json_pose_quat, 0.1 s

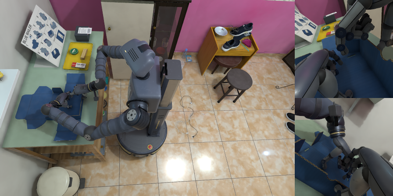R 489 -15 83, 43 5 -90, 89 11 43, 41, tips 15 9 117, 15 85 118, 6 43 74, -10 40 66, -21 39 60. L 544 -21 18, -35 -21 -91, -9 98 -19, 47, tips 12 -2 114, 14 -85 118, 6 -44 74, -10 -40 66, -21 -39 59. Base. Camera 88 562 1184, -8 -47 -88, -100 1 8
{"right": {"position": [0.489, -0.015, 0.083], "rotation": [0.147, 0.645, 0.732, 0.166], "gripper": 0.041, "thumb": [0.015, 0.009, 0.117], "index": [0.015, 0.085, 0.118], "middle": [0.006, 0.043, 0.074], "ring": [-0.010, 0.040, 0.066], "little": [-0.021, 0.039, 0.060]}, "left": {"position": [0.544, -0.021, 0.018], "rotation": [0.183, 0.025, -0.978, 0.102], "gripper": 0.047, "thumb": [0.012, -0.002, 0.114], "index": [0.014, -0.085, 0.118], "middle": [0.006, -0.044, 0.074], "ring": [-0.010, -0.040, 0.066], "little": [-0.021, -0.039, 0.059]}, "base": [0.000, 0.000, 0.000]}

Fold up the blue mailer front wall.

{"right": {"position": [0.492, -0.015, 0.068], "rotation": [0.110, 0.652, 0.740, 0.125], "gripper": 0.039, "thumb": [0.015, 0.010, 0.117], "ring": [-0.010, 0.040, 0.065]}, "left": {"position": [0.544, -0.020, 0.010], "rotation": [0.186, 0.023, -0.976, 0.108], "gripper": 0.049, "thumb": [0.009, 0.001, 0.115], "middle": [0.007, -0.044, 0.074], "little": [-0.020, -0.039, 0.059]}}
